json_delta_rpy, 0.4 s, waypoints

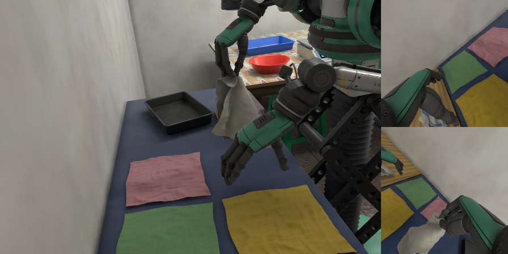R 413 154 346, 0 1 -100, 97 24 0, 0, tips 16 42 123, 22 56 126, 4 53 125, -13 49 122, -27 51 109. L 439 433 224, 1 -1 -100, -100 4 -1, 96, tips 15 12 123, 21 -104 125, 4 -107 125, -13 -107 122, -28 -103 103. Base. Camera 588 973 608, -5 -90 -44, -99 11 -11

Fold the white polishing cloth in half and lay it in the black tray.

{"right": {"position": {"x": -0.2, "y": -0.3, "z": -0.1}, "thumb": {"thumb_x": 0.2, "thumb_y": 5.9, "thumb_z": -2.1}, "index": {"index_x": -0.7, "index_y": -6.0, "index_z": -2.1}, "middle": {"middle_x": 0.2, "middle_y": -2.3, "middle_z": -1.1}, "ring": {"ring_x": 0.0, "ring_y": -0.1, "ring_z": 0.0}, "little": {"little_x": 0.1, "little_y": 0.0, "little_z": 0.0}}, "left": {"position": {"x": -0.1, "y": -0.1, "z": 0.1}, "thumb": {"thumb_x": -0.2, "thumb_y": -0.7, "thumb_z": 0.0}, "index": {"index_x": 0.0, "index_y": -1.6, "index_z": -1.0}, "middle": {"middle_x": 0.1, "middle_y": -0.1, "middle_z": -0.1}, "ring": {"ring_x": -0.1, "ring_y": -0.2, "ring_z": -0.1}, "little": {"little_x": 0.0, "little_y": -0.2, "little_z": -0.1}}, "base": {"forward": 0.0, "left": 0.1, "turn_left": 0.0}}
